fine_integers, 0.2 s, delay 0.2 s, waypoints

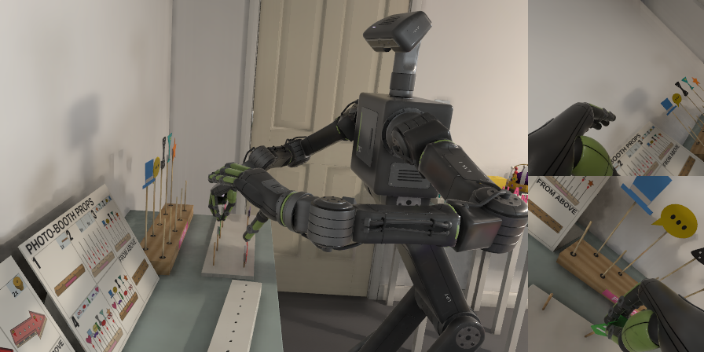R 487 -130 890, 5 -1 -100, 100 -3 5, 0, tips 15 40 124, 24 51 126, 6 52 125, -10 40 62, -20 39 56. L 446 423 1107, 55 -56 -62, -43 44 -79, 96, tips 15 12 123, 21 -106 124, 4 -106 125, -13 -107 122, -28 -104 102. Base. Camera 452 1234 1371, -6 -97 -24, -100 5 8
48696,-12992,88967,22260,21598,501,0,1490,3981,12408,2377,5122,12564,606,5243,12501,-957,4047,6167,-2046,3926,5593,44636,42318,110667,-9725,23725,-11560,9600,1502,1199,12308,2110,-10566,12424,397,-10620,12530,-1254,-10689,12154,-2814,-10437,10222,0,0,0

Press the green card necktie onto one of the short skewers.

51571,-14383,94434,22289,21434,490,0,1607,5184,11996,2234,4568,12333,585,4577,12153,-954,4042,5804,-2056,3931,5327,44628,42324,110664,-9746,23813,-11633,9600,1502,1196,12309,2112,-10564,12424,397,-10617,12531,-1256,-10692,12153,-2816,-10435,10224,1,-10,-5
